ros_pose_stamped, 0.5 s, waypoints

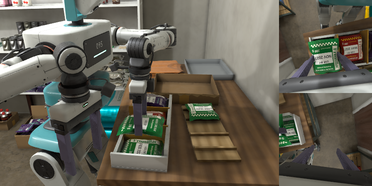R 270 -360 168, 0 0 -100, -14 -99 0, 97. L 339 -114 135, 0 0 -100, -16 99 0, 97. Base. Camera 567 -785 560, -30 87 -40, 95 31 -3
right_pose: {position: {x: 0.2695, y: -0.3599, z: 0.1681}, orientation: {x: -0.997, y: 0.071, z: -0.001, w: 0.001}}
right_gripper: {position: 0.0973}
left_pose: {position: {x: 0.3394, y: -0.1142, z: 0.1346}, orientation: {x: 0.082, y: -0.997, z: 0.001, w: 0.001}}
left_gripper: {position: 0.0975}
base: {forward: 0.0000, left: 0.0000, turn_left: 0.000}

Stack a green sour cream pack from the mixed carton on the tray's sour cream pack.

right_pose: {position: {x: 0.2693, y: -0.3598, z: 0.1678}, orientation: {x: -0.997, y: 0.071, z: -0.001, w: 0.001}}
left_pose: {position: {x: 0.3387, y: -0.1157, z: 0.0662}, orientation: {x: 0.082, y: -0.997, z: 0.001, w: 0.001}}
left_gripper: {position: 0.0875}
